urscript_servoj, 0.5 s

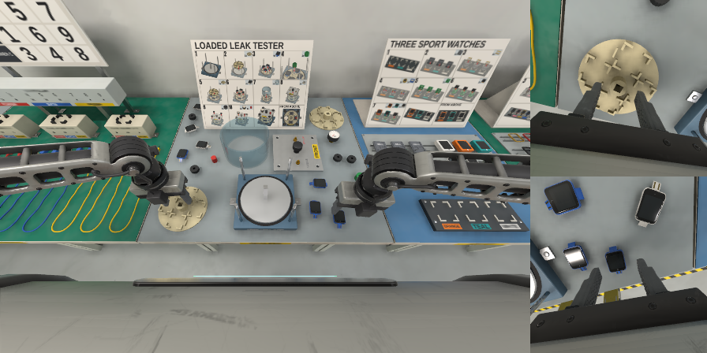R joints 65 64 -100 129 -120 73 76, 291 -229 56, 0 0 -100, -9 -100 0, 57. L joints 67 66 -99 122 -115 70 -113, 323 258 52, 0 0 -100, 10 -100 0, 54. Torso joints 469. Base. Head 0 58. Camera 109 0 528, 53 0 -85, 0 -100 0
servoj([1.1421, 1.1149, -1.7437, 2.2521, -2.0880, 1.2744, 1.3225]) # right
rq_move(122) # right
servoj([1.1678, 1.1437, -1.7259, 2.1269, -2.0102, 1.2304, -1.9725]) # left
rq_move(129) # left
set_torso([0.469])
set_base([0.000, 0.000, 0.0000])
set_head([0.0000, 1.0109])

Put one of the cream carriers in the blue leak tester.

servoj([1.1242, 1.1202, -1.7568, 2.0806, -2.0623, 1.1656, -1.9649]) # left
rq_move(222) # left
set_base([0.000, 0.000, 0.0001])
